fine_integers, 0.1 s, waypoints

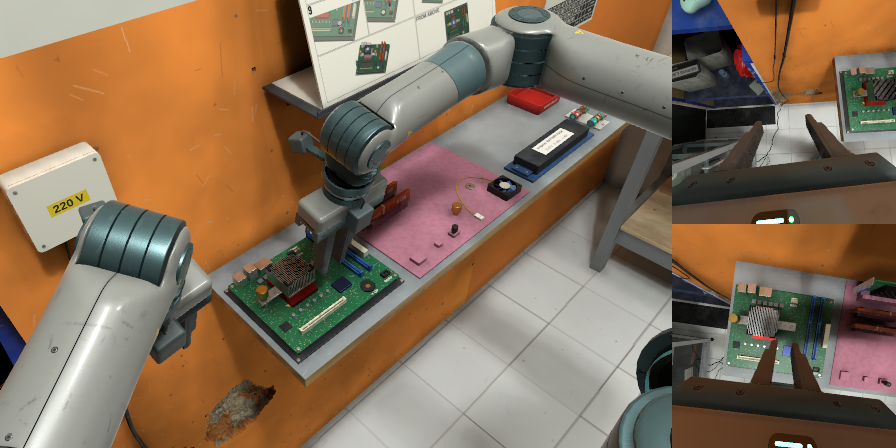R 574 100 931, 23 0 -97, 0 -100 0, 25. L 539 412 1009, 37 2 -93, 8 -100 1, 79. Base. Camera 122 486 1533, 56 -50 -66, -68 -73 -2
57405,9967,93123,-31171,-35,-3638,2541,53892,41170,100906,-30780,-1268,-5955,7883,0,0,0

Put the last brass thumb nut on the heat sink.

56948,5638,92783,-31264,4,-3410,2541,53894,41203,100901,-30770,-1275,-5951,7883,-5,-8,-6
